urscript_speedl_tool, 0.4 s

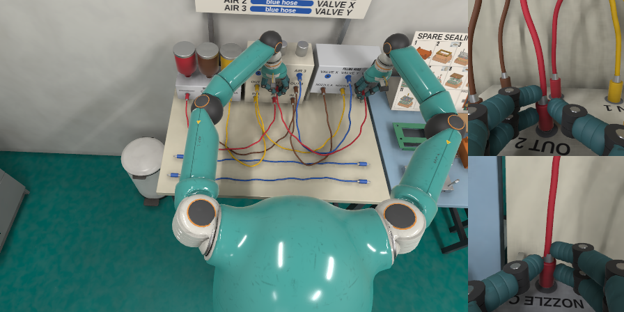R 513 845 777, 0 100 6, -100 0 -10, 6, tips 0 -11 143, 12 11 145, -12 13 146. L 178 846 789, 22 97 7, -97 21 14, 5, tips 0 10 144, 12 -12 146, -12 -13 146. Base. Camera 951, 2 86 51, 100 -2 0

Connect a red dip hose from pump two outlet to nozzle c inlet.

speedl(in_tool([0.007, 0.003, 0.000, 0.00, 0.00, 0.00]), a=5) # right
rq_move(255) # right
set_thumb([0.000, 0.000, 0.000]) # right
set_index([0.000, 0.000, 0.000]) # right
set_middle([0.000, 0.000, 0.000]) # right
speedl(in_tool([0.007, 0.000, 0.000, 0.00, 0.00, 0.00]), a=5) # left
rq_move(255) # left
set_thumb([0.000, 0.000, 0.000]) # left
set_index([0.000, 0.000, 0.000]) # left
set_middle([0.000, 0.000, 0.000]) # left
set_base([0.001, 0.000, 0.000])
